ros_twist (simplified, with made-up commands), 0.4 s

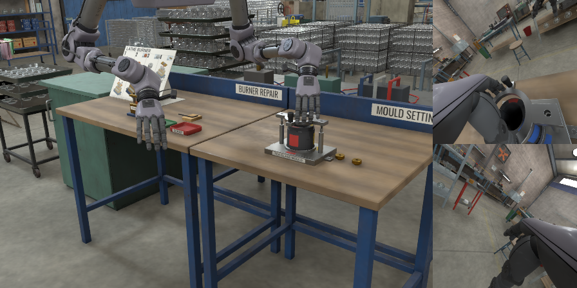R 282 -264 142, 26 -14 -95, 87 -40 30, 96, tips 15 -12 123, 26 105 124, 5 106 125, -16 106 122, -40 102 103. L 343 253 133, -2 -3 -100, -67 74 -1, 96, tips 15 13 122, 26 -107 124, 5 -107 124, -16 -100 121, -39 -98 105. Base. Camera 1312 -832 552, -76 56 -33, 61 79 -4

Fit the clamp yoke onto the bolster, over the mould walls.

right_twist: {linear: {x: 0.000, y: 0.000, z: 0.000}, angular: {x: 0.00, y: 0.00, z: 0.00}}
right_gripper: {position: 0.096}
right_thumb: {thumb_x: 0.000, thumb_y: 0.000, thumb_z: 0.000}
right_index: {index_x: 0.000, index_y: 0.000, index_z: 0.000}
right_middle: {middle_x: 0.000, middle_y: 0.000, middle_z: 0.000}
right_ring: {ring_x: 0.000, ring_y: 0.000, ring_z: 0.000}
right_little: {little_x: 0.000, little_y: 0.000, little_z: 0.000}
left_twist: {linear: {x: 0.001, y: -0.002, z: -0.012}, angular: {x: 0.00, y: 0.00, z: 0.00}}
left_gripper: {position: 0.089}
left_thumb: {thumb_x: 0.000, thumb_y: 0.000, thumb_z: 0.000}
left_index: {index_x: 0.000, index_y: 0.000, index_z: 0.000}
left_middle: {middle_x: 0.000, middle_y: 0.000, middle_z: 0.000}
left_ring: {ring_x: 0.000, ring_y: 0.000, ring_z: 0.000}
left_little: {little_x: 0.000, little_y: 0.000, little_z: 0.000}
cmd_vel: {linear: {x: 0.000, y: 0.000}, angular: {z: 0.000}}
